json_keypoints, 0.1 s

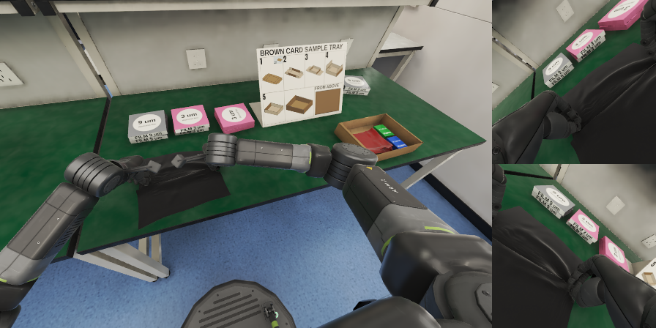R 543 -49 27, 2 0 -100, 100 4 2, 0, tips 16 46 122, 21 59 125, 4 55 124, -13 53 122, -28 55 109. L 545 168 26, 3 -1 -100, -100 6 -3, 0, tips 15 -43 125, 21 -53 126, 4 -50 126, -13 -47 121, -28 -49 109. Base. Head -17 43. Camera 149 -24 535, 58 -22 -78, -29 -96 5
{"right": {"points": [541.6, -49.5, 146.6, 533.5, -49.6, 26.5, 553.5, -48.7, 26.8], "thumb": [16.1, 45.9, 121.7], "index": [21.2, 58.8, 125.1], "middle": [3.9, 55.2, 123.5], "ring": [-12.5, 53.4, 121.9], "little": [-28.1, 55.2, 109.4]}, "left": {"points": [542.2, 168.2, 146.2, 535.2, 168.1, 26.0, 555.2, 167.0, 26.5], "thumb": [14.8, -42.8, 125.2], "index": [21.1, -53.4, 126.4], "middle": [3.6, -49.8, 126.3], "ring": [-12.9, -47.4, 121.5], "little": [-27.5, -49.3, 109.2]}, "base": [0.0, 0.0, 0.000], "head": [-0.301, 0.750]}

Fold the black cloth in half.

{"right": {"points": [541.4, -49.8, 157.4, 533.3, -50.0, 37.3, 553.3, -49.1, 37.6], "thumb": [19.0, 68.6, 109.7], "index": [19.9, 42.3, 118.4], "middle": [4.8, 50.3, 121.5], "ring": [-12.6, 53.8, 121.9], "little": [-28.0, 55.0, 109.4]}, "left": {"points": [541.7, 167.9, 156.7, 534.7, 167.8, 36.4, 554.7, 166.7, 37.0], "thumb": [15.6, -52.3, 121.7], "index": [20.6, -45.5, 123.4], "middle": [4.1, -46.3, 124.2], "ring": [-12.9, -47.3, 121.5], "little": [-27.5, -49.2, 109.2]}, "base": [-0.1, 0.1, 0.000], "head": [-0.303, 0.750]}
